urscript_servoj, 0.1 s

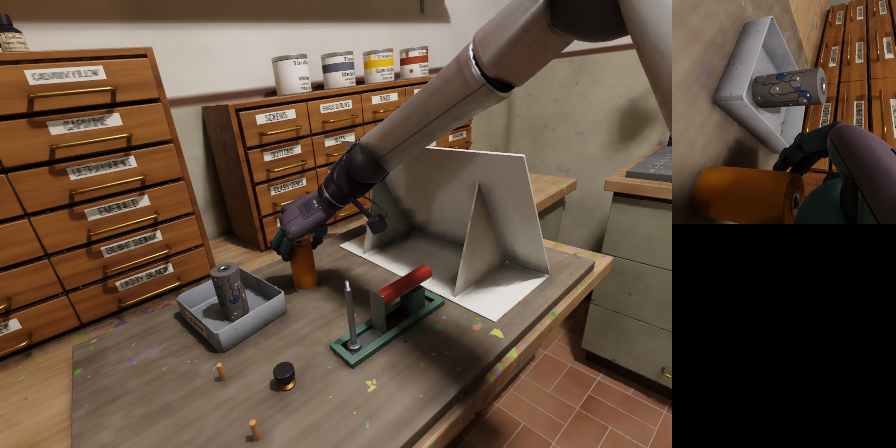R joints 25 44 25 81 42 30 -135, 713 8 967, 58 -12 -81, 20 98 0, 43, tips 15 17 124, 24 76 126, 6 75 125, -10 40 63, -21 40 57. Torso joints 658. Base. Camera 164 295 1266, 76 -53 -38, -61 -79 -11
servoj([0.4359, 0.7693, 0.4358, 1.4178, 0.7418, 0.5320, -2.3515])
rq_move(140)
set_thumb([0.015, 0.017, 0.124])
set_index([0.024, 0.076, 0.126])
set_middle([0.006, 0.075, 0.125])
set_ring([-0.010, 0.040, 0.063])
set_little([-0.021, 0.040, 0.057])
set_torso([0.658])
set_base([0.000, 0.000, 0.0000])

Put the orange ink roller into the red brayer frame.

servoj([0.4311, 0.7557, 0.4291, 1.4140, 0.7365, 0.5441, -2.3352])
rq_move(179)
set_thumb([0.017, 0.039, 0.120])
set_index([0.023, 0.063, 0.123])
set_middle([0.006, 0.063, 0.122])
set_ring([-0.010, 0.040, 0.061])
set_little([-0.020, 0.040, 0.056])
